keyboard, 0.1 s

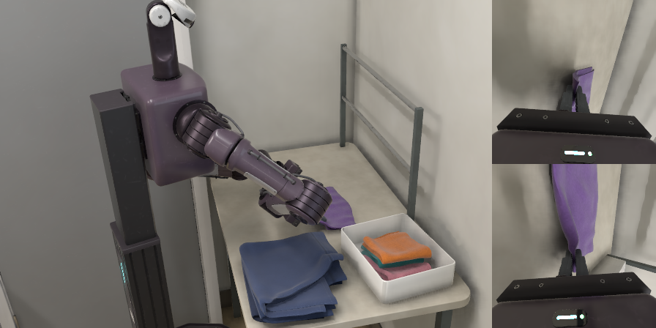R 171 1048 1538, 71 68 19, 66 -73 17, 6. L 139 1049 1736, 71 68 19, 66 -73 17, 6. Base. Camera 1081, -3 47 88, 100 7 0

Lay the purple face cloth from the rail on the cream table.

R> z22 L> w1 z22
